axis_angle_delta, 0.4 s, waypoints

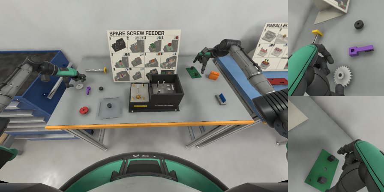R 660 -365 974, 0 -1 -100, 98 18 0, 68, tips 15 -9 124, 15 103 125, 6 43 74, -10 40 66, -22 39 59. L 542 419 926, 1 0 -100, -62 78 0, 31, tips 16 -15 107, 16 -79 108, 6 -44 74, -10 -40 66, -22 -39 59. Base. Head 0 52. Camera 86 0 1415, 60 0 -80, 0 -100 0

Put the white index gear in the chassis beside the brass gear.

right position: 0.0 0.0 0.0; gripper: 6.8; thumb: 0.0 0.0 0.0; index: 0.0 0.0 0.0; middle: 0.0 0.0 0.0; ring: 0.0 0.0 0.0; little: 0.0 0.0 0.0
left position: 0.1 0.2 -2.9; rotation: 0.65 -0.75 0.14 0.3; gripper: 3.1; thumb: 0.0 0.0 0.0; index: 0.0 0.0 0.0; middle: 0.0 0.1 -0.1; ring: 0.0 0.0 0.0; little: 0.0 0.0 0.0
base: 0.0 0.0 0.0
